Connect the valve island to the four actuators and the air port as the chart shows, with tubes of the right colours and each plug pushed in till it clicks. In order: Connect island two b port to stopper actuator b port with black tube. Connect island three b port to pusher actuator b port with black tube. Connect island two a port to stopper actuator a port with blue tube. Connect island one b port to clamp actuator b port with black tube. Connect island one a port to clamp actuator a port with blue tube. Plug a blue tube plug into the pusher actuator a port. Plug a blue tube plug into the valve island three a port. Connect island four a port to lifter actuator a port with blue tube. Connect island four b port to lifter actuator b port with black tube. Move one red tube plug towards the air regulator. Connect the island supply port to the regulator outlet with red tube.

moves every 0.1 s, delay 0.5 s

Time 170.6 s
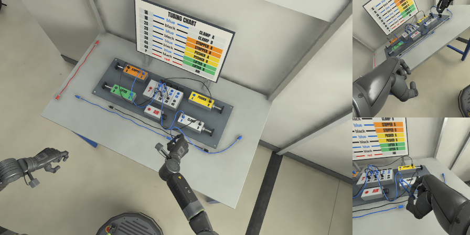C569 R502776327468580551582496558002t517535606i519557608m506546562r490544555l478542550e533727218 L377764295515598490443500418013t518473607i518434608m507457574r490460566l478460559e297742235

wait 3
B502500500
B509501500
B519501500
B529502500
B537503500
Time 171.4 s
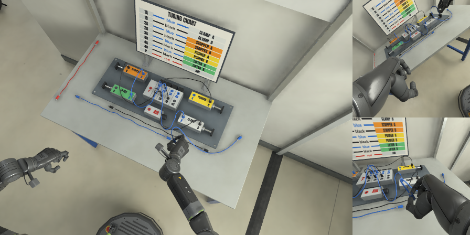C569 R502776326468580551582496558002t517535606i519557608m506546563r490544555l478542550e533727218 L377764295515598490443500418013t518473607i518434608m507457574r490460566l478460559e297742235

B545503500
B551503501
B555504501
B559505500
B561505500
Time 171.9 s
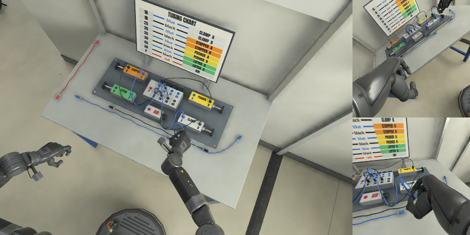C569 R506776337468580551582496558002t517534606i519557608m506546563r490544555l478542550e537727229 L381764306515598490443500418013t518473607i518434608m507457574r490460566l478460559e302742246

B560504501
B558504501
B556504500
B551503500
B544503500
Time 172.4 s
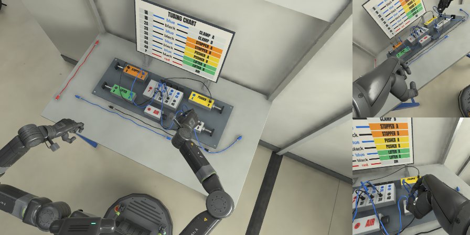C569 R517776367468580551582496558002t517534606i519557608m506546563r490544555l478542550e548727258 L392764335515598490443500418013t518473607i518434608m507457574r490460566l478460559e312742275

B536503500
B527502500
B519501500
B509501500
hold
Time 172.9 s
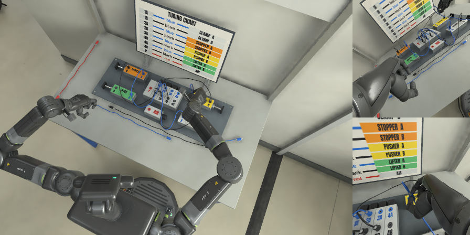C569 R527776395468580550581496558002t517534606i519557608m506546563r490544555l478542550e559727286 L403764363514598490443500418013t518473607i518434608m507457574r490460566l478460559e323742302

hold
hold
hold
hold
hold
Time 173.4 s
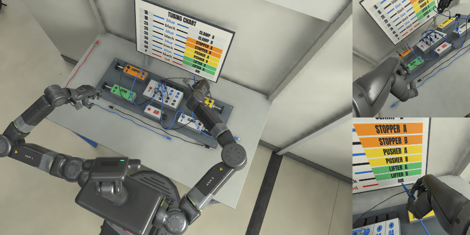C569 R530776403468580551581496558002t517534606i519557608m506546563r490544555l478542550e562727294 L406764371514598490443500418013t518473607i518434608m507457574r490460566l478460559e326742310

hold
hold
hold
hold
hold
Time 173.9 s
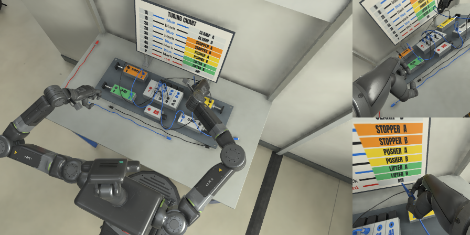C569 R530776403468580551581496558002t517534606i519557608m506546563r490544555l478542550e561727294 L406764371515598490443500418013t518473607i518434608m507457574r490460566l478460559e326742311

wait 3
R501505499503500502500
R501512498506500504500
R501520497510500507500 L501499499
R501524497512500508500
R500527498512500508500t502508496e510533492
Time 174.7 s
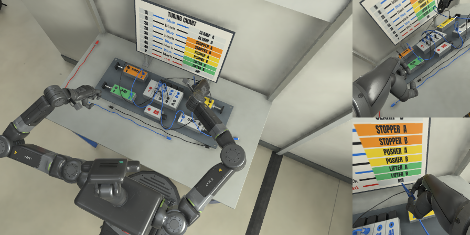C569 R530776403468580551581496558002t517534606i519557608m506546563r490544555l478542550e562727294 L405764371515598490443500418013t518473607i518434608m507457574r490460566l478460559e326742311

R499526498510500507500t502507497i501494497e506531495
R498520499507500505500e503525496
R500515499504500503500e501518498
R501507499
hold
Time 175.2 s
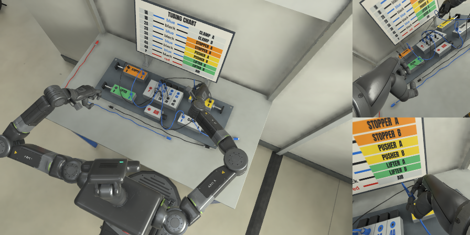C569 R530786403460567563582496557002t518535606i519557608m506546563r490544555l478542550e566740291 L406764371515598490443500418013t518473607i518434608m507457574r490460566l478460559e326742311

R500498499501500500500
hold
hold
hold
hold
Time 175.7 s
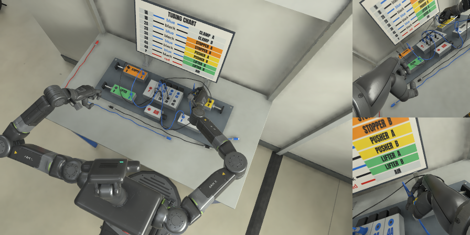C569 R530793403457560567582496557002t518534607i518557608m506546563r490544555l478542550e567748290 L405764371515598490443500418013t518473607i518434608m507457574r490460566l478460559e326742311

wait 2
R502506499501500499500
R502512499502500498500
R502514499
R501510499501500499500
R502507497501500499500
R502505496500500498500t500508496i502493496
R503505496496501495500
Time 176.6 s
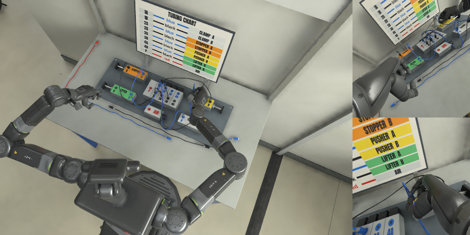C569 R530795403457560568582494557002t518534607i518557608m506546563r490544555l478542550e567750290 L405764371515598490443500418013t518473607i518434608m507457574r490460566l478460559e326742311

R503505496493501493500t499509496i501492496e496485507
R503504497494501495500t499511494i501490495
Rt499512493i501489494
Rt499514492i502488493
Rt500515492i503487493
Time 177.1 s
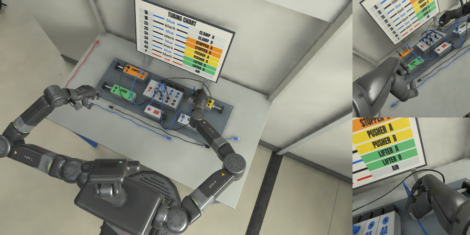C569 R530799402459561568582491557002t519534607i519557607m506546563r490544555l478542550e567752290 L405764371515598490443500418013t518473607i518434608m507457574r490460566l478460559e326742311

hold
hold
hold
R501504498498500497500t500519488i504483489r500499500
R501506497498501495500t500520487i504482488
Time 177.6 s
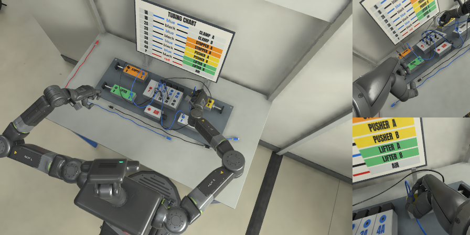C569 R531800402463567565582490557002t520534607i520557607m506546563r490544555l478542550e566749291 L405764371515598490443500418013t518473607i518434608m507457574r490460566l478460559e326742311

R501508497499501496500
R501510498500500497500
R501511498500500497500
R501512497500500498500
R501512498500500499500
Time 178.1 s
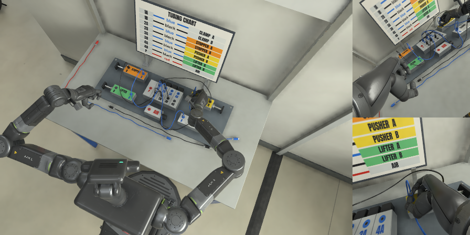C569 R531800402465568564581488557001t521535607i519557607m506546563r490543556l478542550e565748292 L405764371515598490443500418013t518473607i518434608m507457574r490460566l478460559e326742311

R501513498500500499500
hold
hold
R501505499500500501500t499519488
R501500499t498513493i502488493m500499502r500499502l501499501
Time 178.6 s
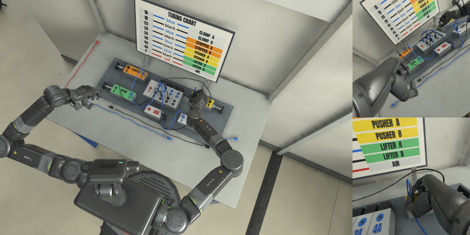C569 R531801402469569565581483557000t523536606i519557607m506546563r490543556l478542550e565750293 L405764370515598490443500418013t518473607i518434608m507457574r490460566l478460559e326742311

R501498499t496501498i500500498m500499506r500498506l501498505
R501498499501500500500t496493501i498509500m500498508r500497507l501498509
Rt495492500i496511501m500500506r500499507
Rt495492500i497509501m500500506l500499505
Rt496494500i499503500m500500504r500500502l500500503
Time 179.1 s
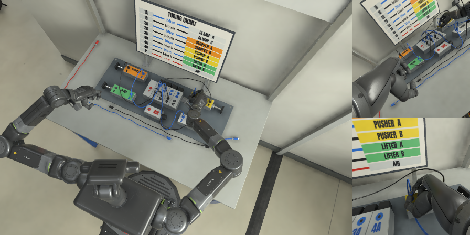C569 R531801402470570565580481557000t523536606i519557607m506546563r490543556l478542550e565750293 L405764370515598490443500418013t518473607i518434608m507457574r490460566l478460559e326742311

Rt497496500r500500502l500500503
Ri500499500r500500501l500500502
hold
R501496497t499499501
R502490494t499500501l500500499e504491497
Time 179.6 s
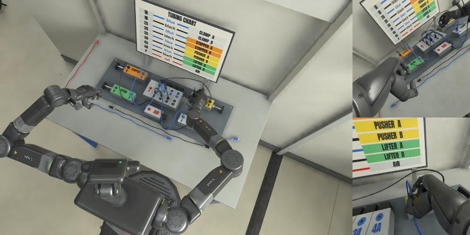C569 R531801402470570565580481557014t517527606i517568608m506544573r490540565l479539559e565750292 L406764371515598490443500418013t518473607i518434608m507457574r490460566l478460559e326742311

R505479490t500500501e507484494
R506469486t501502500l500500498e511479488
R509462483499499500500t502502499e514475483
R511460480499498499500e515473479
R515466478497496497500e515473476
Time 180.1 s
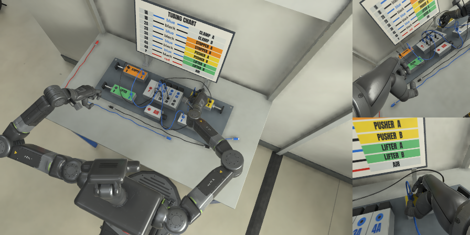C569 R531800402470570565580481557016t516525607i517567608m506544574r490540566l479539562e566748292 L405764371515598490443500418013t518473607i518434608m507457574r490460566l478460559e326742311

R520473475495493494500e515473472
R525484473493491492500e515476469
R528491472492489490500e513478469
R529496471491487489500e512480468
R530496471491487489500e508479469
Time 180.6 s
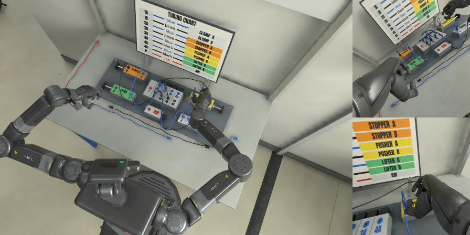C569 R535784394470571564579481558014t517527606i517567608m506544574r490540566l479539560e573736282 L406764371515598490443500418013t518473607i518434608m507457574r490460566l478460559e326742311

R530496471491487489500e506479470
R530496471491487489500e507489470
R529497471490487489500e508500472
R529498471490487489500e507502473
R529497471491487488500e505499475
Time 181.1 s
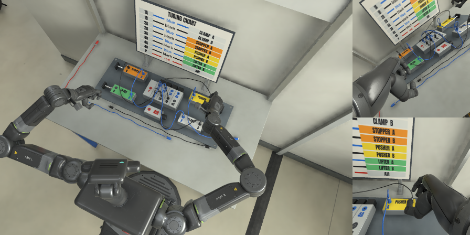C569 R549778379472583548563478574013t517527606i517567608m506544574r490540566l479539560e579724266 L406764371515598490443500418013t518473607i518434608m507457574r490460566l478460559e326742311

R529497471491487488500e505504477
R529498471490487488500e505507478
R528499471490487489500e504507480
R528498471491487489500e502502482
R528499472491487489500
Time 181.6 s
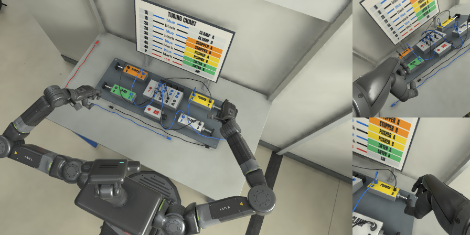C569 R565777363481594528540481590013t517527606i517567608m506544574r490540566l479539560e583722251 L406764371515598490443500418013t518473607i518434608m507457574r490460566l478460559e326742311

R525504475491489489500
R521512479493490491500
R515524484495493494500
R509533491497496497500
R503534496498498498500
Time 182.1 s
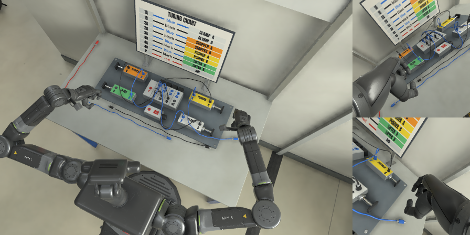C569 R580776348497599510516491598013t517527606i517567608m506544574r490540566l479539560e585724240 L406764370514598490443500418013t518473607i518434608m507457574r490460566l478460559e326742311

R501527499
R500516500
R500506500
hold
hold
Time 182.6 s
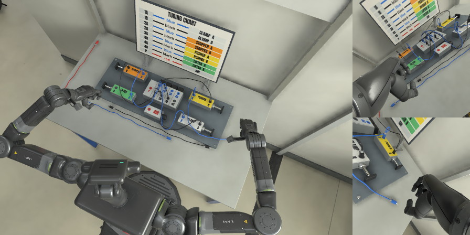C569 R589787339508600500502500600013t517527606i517567608m506544574r490540566l479539560e586729238 L406764370515598490443500418013t518473607i518434608m507457574r490460566l478460559e326742311

hold
hold
hold
R500499501
hold
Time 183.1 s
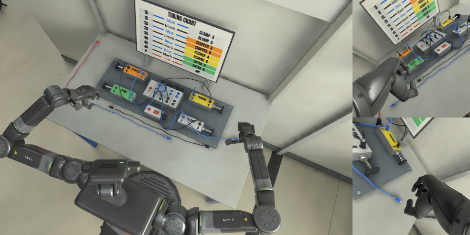C569 R589793339508600500502500600013t517527606i517567608m506544574r490540566l479539560e586731238 L406764370515598490443500418013t518473607i518434608m507457574r490460566l478460559e326742311

hold
R499500500
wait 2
R500507499
R499516499
R499528499
R499535500
R499537499
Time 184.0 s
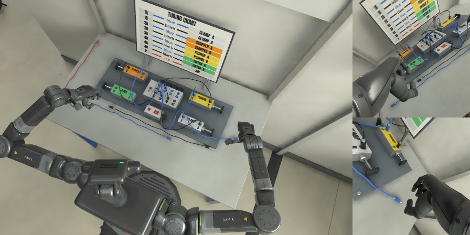C569 R588794339508600500502500600013t517527606i517567608m506544574r490540566l479539560e586730239 L406764370514598490443500418013t518473607i518434608m507457574r490460566l478460559e326742311

R499533499
R500524500
R500515500
R500509500
R500505499
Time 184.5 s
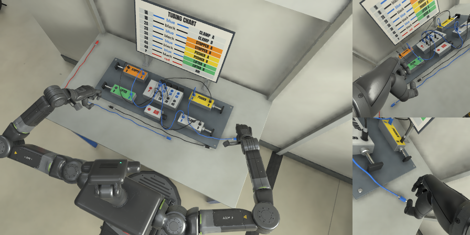C569 R588806339508600500502500600013t517527606i517567608m506544574r490540566l479539560e586735241 L406764370514598490443500418013t518473607i518434608m507457574r490460566l478460559e326742311

R500502499
hold
hold
Rt500504500i500496501
hold
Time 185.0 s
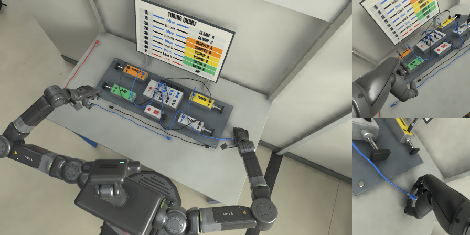C569 R588816339508600500502500600013t517527606i517566607m506544574r490540566l479539560e586738243 L406764370515598490443500418013t518473607i518434608m507457574r490460566l478460559e326742311

Ri500496501
Rt500503500i500496500
Ri500496500
Rt500502500i500496500
Rt500503500i500496501
Rt500499500i500500501
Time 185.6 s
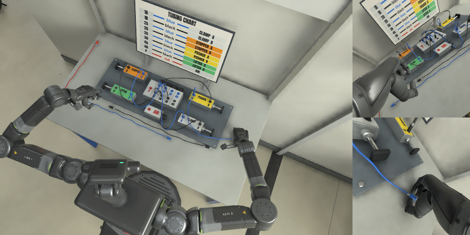C569 R588816339508600500502499600008t517530606i518563607m506544574r490540566l479539560e586738243 L406764370515598490443500418013t518473607i518434608m507457574r490460566l478460559e326742311

Rt500501499i500499499m500500499r500500499l500500499
Rt501502498i501498498m500500497r500500497l501500497
R501502499t501504499i501497499
Rm500500497r500500497l501501497
Ri500497500m500500497r500500497
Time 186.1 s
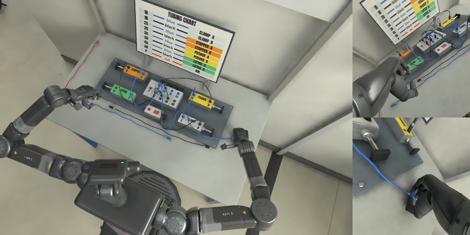C569 R588816339508600500502499600003t517533607i518559608m506544574r490540566l479539560e586738243 L405764370515598490443500418013t518473607i518434608m507457574r490460566l478460559e326742311

Rt500503499m500500497l500500498
Ri500497499m500500497r500500497l500500498
R500502499499500498500m500500497l500500498
R500501498498500492500
R500501498497499486500m500500497r500501499l500501499e500503503
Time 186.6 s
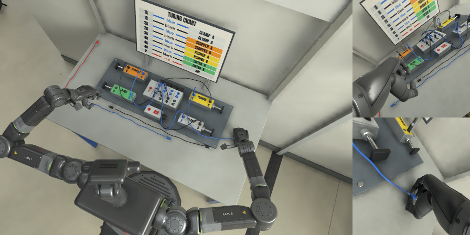C569 R588816339508600500502499600003t518534606i519558607m506544570r490540562l479540556e586738243 L406764370515598490443500418013t518473607i518434608m507457574r490460566l478460559e326742311

R500501499496499482500
R500501499496500481500
R500501499497500481500m500501500r500501499l500501499
R500501499497499481500
R500501499496499480500
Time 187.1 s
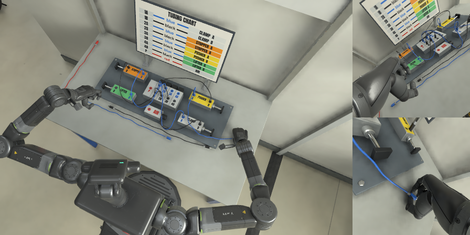C569 R588816339519598499501501600002t518534606i518558607m507544566r490540559l479540553e586738244 L406764370515598490443500418013t518473607i518434608m507457574r490460566l478460559e326742311

R500501500496499480500
R500501500497499481500
R500502499497499481500
R500502499497498481500
R501502499498498482500e496503517
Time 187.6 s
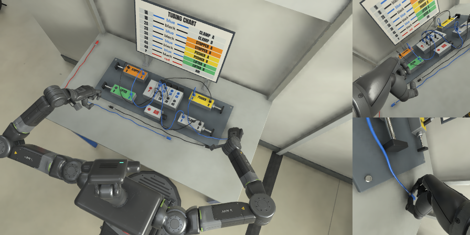C569 R589815339550586494501507600003t518534606i519558606m507545565r490541558l478542552e586739249 L405764370515598490443500418013t518473607i518434608m507457574r490460566l478460559e326742311

R501502499499499488500
R501502499500500495500
hold
hold
hold
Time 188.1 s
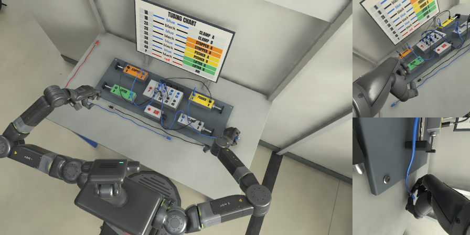C569 R589814339576565493501510599003t518534606i519558607m507545565r490541558l478542552e584741257 L405764370515598490443500418013t518473607i518434608m507457574r490460566l478460559e326742311

Rt501505498i501495499r499501500
Rt502512494i502490496m500500501l501499501
Rt502518489i503484491
Rt502519488i503483489m500500499r500501499l500500499
Rt502520488i503483489m500500498
Rt503519489r500501498
hold
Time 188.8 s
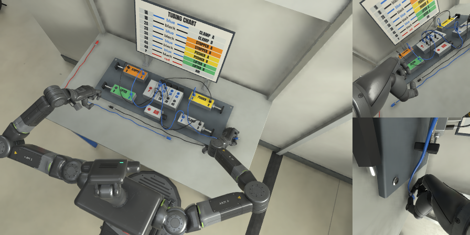C569 R589814339579561493501510600003t517534606i519558607m507545565r490542558l478542552e584741259 L405764370515598490443500418013t518473607i518434608m507457574r490460566l478460559e326742311

Rm500500499
hold
hold
R500497498499501502500t502518489i503484490
R499491498499501505500
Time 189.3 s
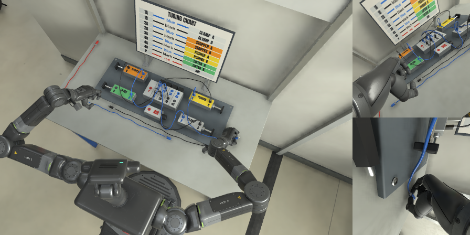C569 R589814339579561493501510600001t518535606i519557607m507545564r490543556l478541551e584741259 L405764370515598490443500418013t518473607i518434608m507457574r490460566l478460559e326742311

R497483500501501509500t502515491i503486492
R494476502502501512500t501510495i502490496m500501499r500500499l500501499
R492471504502502515500t500507497i501494498
R492467506503503517500e501484488
R493465507504503518500i500494497e500483489
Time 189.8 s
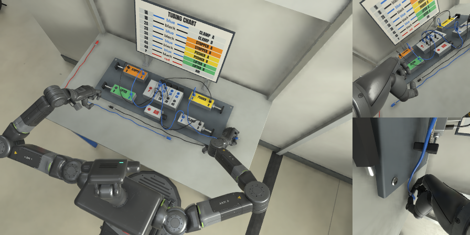C569 R589813339577563492502511599001t518535606i519557607m507545563r490543556l478541551e584740257 L406764371515598490443500418013t518473607i518434608m507457574r490460566l478460559e326742311

R492465508504503518500t501507496
R492465508504503519500
R492466508504504519500
R491467510504504518500
R488469512504503518500
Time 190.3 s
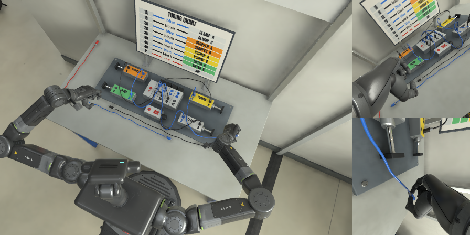C569 R585801341559580493503507600002t518535606i518557608m507546562r490543555l478542550e585733251 L406764370515598490443500418013t518473607i518434608m507457574r490460566l478460559e326742311

R481475516504503517500
R475482521504503516500e496494516
R467490527503502515500e494493524
R462495531503502514500e492494530
R458498533503503513500
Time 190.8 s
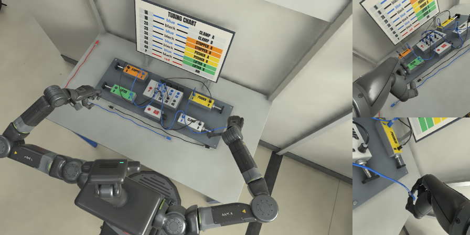C569 R579784346529596497508501600002t518535606i518557608m507546562r490543555l478542550e585728248 L406764370515598490443500418013t518473607i518434608m507457574r490460566l478460559e326742311

R458499533504503513500
R458499532504502513500
R458498532504502514500i501493496m500499501l501500501
R459498532503502513500e485503533
R459499533503503513500e483501532
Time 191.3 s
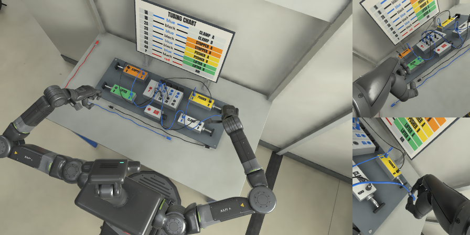C569 R562777359502600502512498599002t518535606i518557608m507546562r490543555l478542550e581726261 L406764371515598490443500418013t518473607i518434608m507457574r490460566l478460559e326742311

R458499533504503513500t500508496
R458499532504503514500t500509496i502492496
R459498531504502513500t500511495i502490495
R460499531503502513500t501512494i502489494e478509529
R459499532503502513500t501514493i502488493
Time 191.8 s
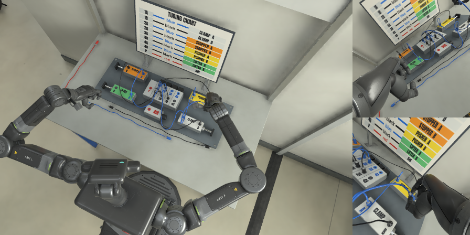C569 R539777377479597508517496598001t518534606i518557607m507545563r490543555l478542551e574727278 L406764371514598490443500418013t518473607i518434608m507457574r490460566l478460559e326742311

R459500531504503514500t502515491i503486491
R464504526504502514500
R472509521504502515500
R481516514505501516500t501515492
R489522507505500516500e497531502
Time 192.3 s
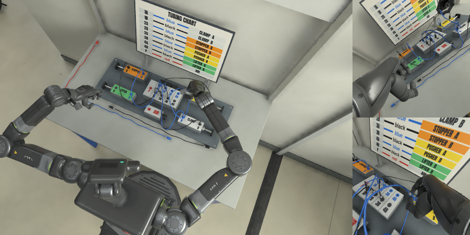C569 R515776395456589514522496597001t518535606i518557607m507545563r490543555l478542551e563733294 L406764371514598490443500418013t518473607i518434608m507457574r490460566l478460559e326742311

R495525502505500515500
R497524500504500513500t501511494i502490494
R499522499503500508500t501506497i501494497
R499516499502500505500t500506497
R499507499
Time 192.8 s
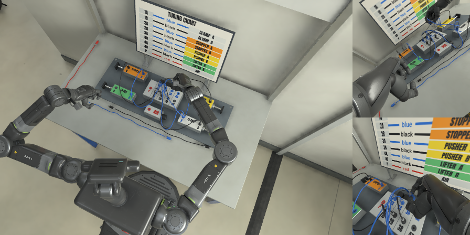C569 R499781407435573520526496597001t518535606i519557607m507545563r490543555l478542551e556746301 L405764371515598490443500418013t518473607i518434608m507457574r490460566l478460559e326742311

R500502499
hold
hold
hold
hold
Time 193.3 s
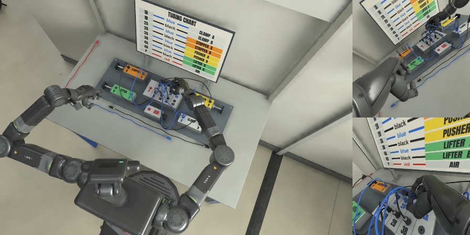C569 R497792408424560524526496596001t518535606i519557607m507545563r490543555l478542551e555759300 L406764371515598490443500418013t518473607i518434608m507457574r490460566l478460559e326742311

R501497498
hold
hold
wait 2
R500499499
hold
